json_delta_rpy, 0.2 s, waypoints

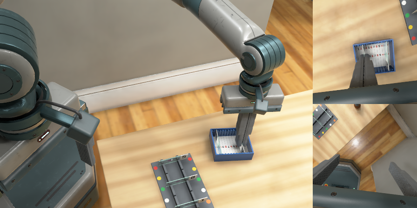R 662 -253 267, 0 0 -100, 0 -100 0, 128. L 821 168 31, 5 -6 -100, -81 -59 0, 0. Camera 925 -383 732, -37 57 -74, 84 54 0

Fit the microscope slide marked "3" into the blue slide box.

{"right": {"position": {"x": 0.0, "y": -0.1, "z": 0.0}, "rotation": {"roll": 0.0, "pitch": -0.1, "yaw": 0.0}}, "left": {"position": {"x": 0.3, "y": 0.5, "z": -2.4}}}
